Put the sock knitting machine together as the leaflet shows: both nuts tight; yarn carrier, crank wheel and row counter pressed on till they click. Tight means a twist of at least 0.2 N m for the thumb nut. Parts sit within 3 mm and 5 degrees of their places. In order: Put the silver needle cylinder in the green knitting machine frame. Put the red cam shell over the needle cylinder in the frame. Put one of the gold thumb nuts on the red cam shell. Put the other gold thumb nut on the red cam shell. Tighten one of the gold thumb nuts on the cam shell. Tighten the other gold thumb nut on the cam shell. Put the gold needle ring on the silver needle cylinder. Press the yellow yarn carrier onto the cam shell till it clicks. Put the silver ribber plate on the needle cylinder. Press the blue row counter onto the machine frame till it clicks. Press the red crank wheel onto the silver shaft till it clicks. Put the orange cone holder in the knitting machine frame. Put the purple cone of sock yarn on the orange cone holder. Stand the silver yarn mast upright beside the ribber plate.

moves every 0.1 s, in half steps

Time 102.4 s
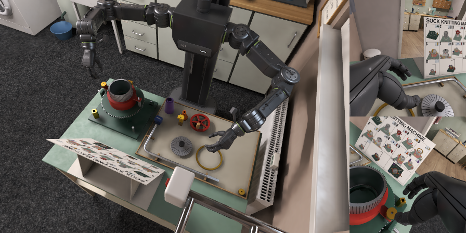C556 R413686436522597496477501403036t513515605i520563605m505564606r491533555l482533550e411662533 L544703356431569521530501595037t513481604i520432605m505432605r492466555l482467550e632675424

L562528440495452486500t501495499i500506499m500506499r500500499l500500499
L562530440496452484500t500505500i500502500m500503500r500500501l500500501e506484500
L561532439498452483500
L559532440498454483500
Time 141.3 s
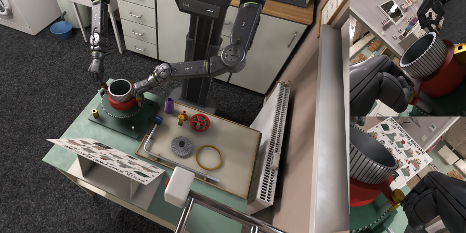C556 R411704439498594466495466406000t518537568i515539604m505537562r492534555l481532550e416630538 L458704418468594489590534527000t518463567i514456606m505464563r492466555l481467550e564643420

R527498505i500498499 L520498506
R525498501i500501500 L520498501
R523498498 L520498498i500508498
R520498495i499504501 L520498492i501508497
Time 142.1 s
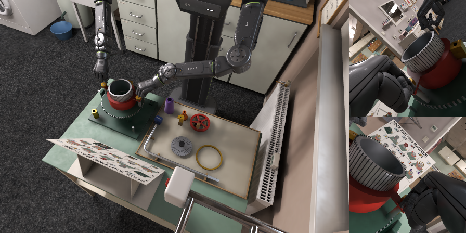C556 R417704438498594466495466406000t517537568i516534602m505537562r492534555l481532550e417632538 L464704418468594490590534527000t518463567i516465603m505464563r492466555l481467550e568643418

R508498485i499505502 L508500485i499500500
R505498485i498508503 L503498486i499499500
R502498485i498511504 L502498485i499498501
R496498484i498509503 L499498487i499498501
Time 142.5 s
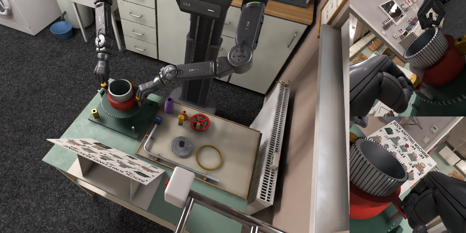C556 R418705436498594466495466406000t517537568i515536603m505537562r492534555l481532550e417633536 L465704415468594489590534527000t518464568i515465603m505464563r492466555l481467550e569642418

R492496486i499507502 L496500487i499497501
R491498487i499507502 L492500488i499496501
R488498490i499508502 L489500488i499497501
R485498492i498508503 L488498492i498495502
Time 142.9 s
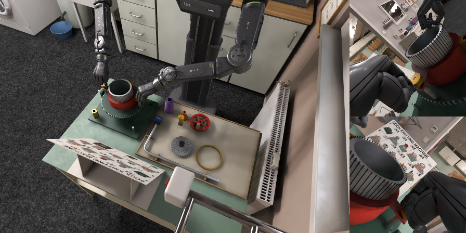C556 R417704433498594466495466406000t517537568i515539604m505537562r492534555l481532550e417633534 L464704413468594490590534527000t518463568i516468601m505464563r492466555l481467550e568641418

R483498494i498509502 L486498494i498493503
R485498498 L485498498i498491504
R486498499i500499500 L484498504i497490504
R487498504i501492498 L484498506i497490504
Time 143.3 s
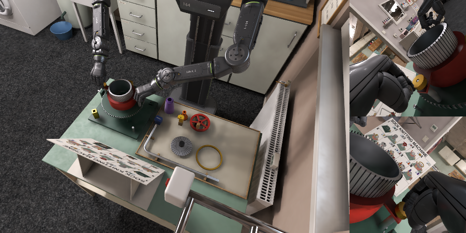C556 R414704432498594466495466406000t518537568i513547606m505537562r492534555l481532550e416632533 L461704411468594489590534527000t518463568i515464603m505464563r492466555l481467550e565640418

R488498505i501492498 L485498511i497491503
R490498509i501496499 L487498512i498494501
R491498511 L490498512
R494498514 L492498512i500502500
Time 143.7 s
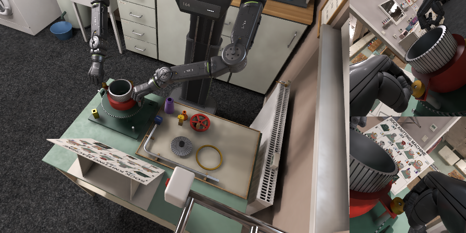C556 R412704433498594466495466406000t518537568i514542605m505537562r492534555l481532550e416631533 L459704413468594490590534527000t518463567i514455606m505464563r492466555l481467550e563641419

R497498514i500497499 L495498513i501504499
R499498514i500496499 L498498513i501505499
R501498516i501495498 L499498514
R502498514i501494498 L502498514
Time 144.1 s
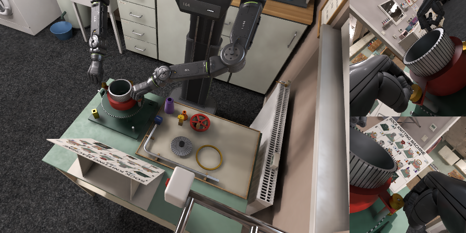C556 R411704435498594466495466406000t518537568i514543606m505537562r492534555l481532550e416631534 L458704414468594490590534527000t518463567i514456606m505464563r492466555l481467550e562641420

hold
Ri501495498 Li500504499
Li500505498
Li501505498
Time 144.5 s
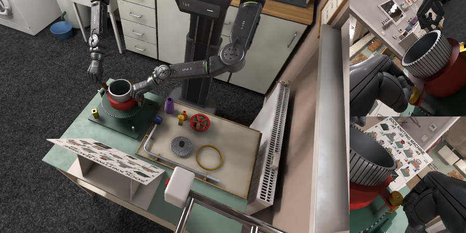C556 R410704436498594466495466406000t518537568i515539604m505537562r492534555l481532550e416630535 L457704416468594489590534527000t518463567i514457605m505464563r492466555l481467550e562642420

hold
Li501507498
R508498506 L505498506
R509498510 L507498510i501508497
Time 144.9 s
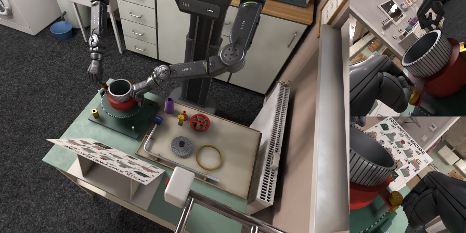C556 R410704436498594466495466406000t517537568i515539604m505537562r492534555l481532550e416630535 L457704416468594489590534527000t518463567i514458605m505464563r492466555l481467550e562642420

R512498513 L509498513i501506498
R515498513 L512498513
R518498513 L515498513i501507498
R521498511 L518498511
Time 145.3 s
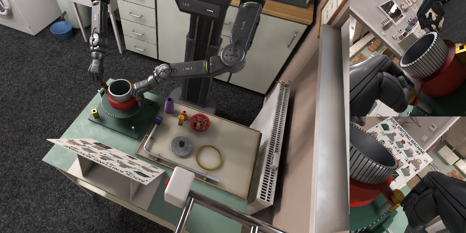C556 R410705438498594466495466406000t517537568i515538604m505537562r492534555l481532550e417630537 L458704418468594489590534527000t518463567i514458605m505464563r492466555l481467550e563643420

R524498508i500501500 L520498506i501508497
R525498504i499502501 L520498504
R525498501i499503501 L521498499i501508497
R523498498 L521498494
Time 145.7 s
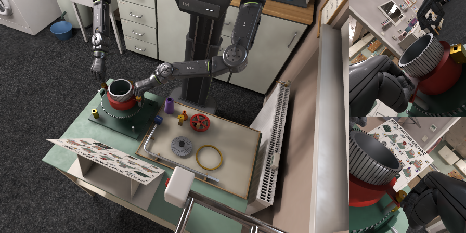C556 R413705440498594466495466406000t517537568i515536603m505537562r492534555l481532550e417631539 L460704420468594490590534527000t518463567i515461604m505464563r492466555l481467550e566643420

R521498494i499504501 L522498491
R519498491i499505501 L517500489
R515498489 L515498489i500499500
R513498488i499507502 L512500486e505490493
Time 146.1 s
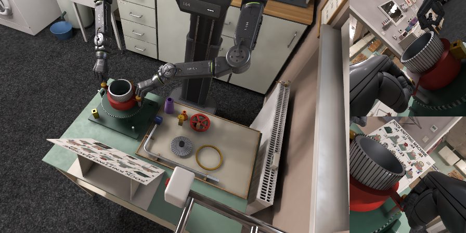C556 R416704439498594466495466406000t517536568i515535603m505537562r492534555l481532550e417632539 L463704418468594489590534527000t518463567i515465602m505464563r492466555l481467550e568643419

R512498486 L509498486
R509498483i498509503 L508498488i499497501
R504498483i498510503 L505500487
R499498484 L503500486i499497502
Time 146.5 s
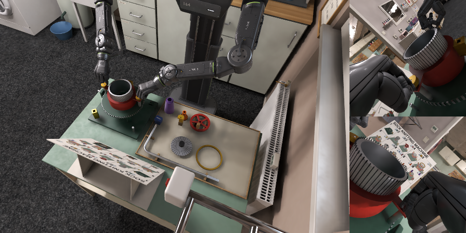C556 R418704437498594466495466406000t517536568i515536603m505537562r492534555l481532550e417633537 L464704416468594489590534527000t518463567i515464602m505464563r492466555l481467550e569642418

R495498486 L498500486i499496502
R492498486i498510503 L496498487
R489498485i498510502 L492498488i499494502
R486498488 L489498488
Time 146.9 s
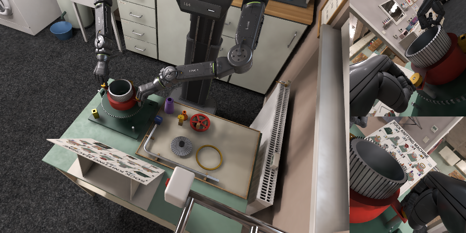C556 R418704434498594466495466406000t517537568i514540605m505537562r492534555l481532550e417633535 L464704414468594489590534527000t518463567i515465603m505464563r492466555l481467550e568641418

R486498491i499507501 L486498491i498491503
R486498497i499506501 L485498495i498490503
R486500499i499504500 L484496501
R487498501i500502500 L486496505
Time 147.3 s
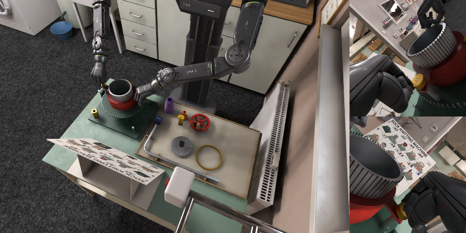C556 R415705433498594466495466406000t518537568i514544606m505537562r492534555l481532550e417632533 L462704412468594489590534527000t518463567i515461604m505464563r492466555l481467550e566641418

R489498502i500501500 L487496507i499493502
R491498505i500500499 L487498507i499493502
R488498508 L490498507i499494502
R491498511i500499499 L490498509i499497501
